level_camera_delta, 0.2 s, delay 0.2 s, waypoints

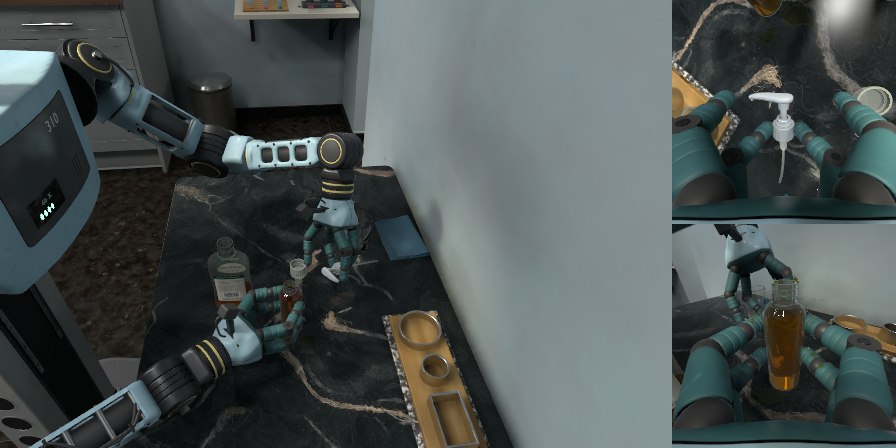R -64 615 491, 71 4 70, 70 -1 -71, 30, tips 19 -23 131, 19 24 131, -19 24 131, -19 -23 131. L 12 635 611, -4 88 -47, -65 33 68, 90, tips 18 53 131, 19 -53 131, -19 -18 134, -19 17 134. Base. Camera 717, 2 65 76, 100 -3 0

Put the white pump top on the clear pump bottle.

R501500501500500501486t500517494i500475490m500476491r500523491 L497466491452458514500t501501500i500499500m500516495r500485495 B500500500
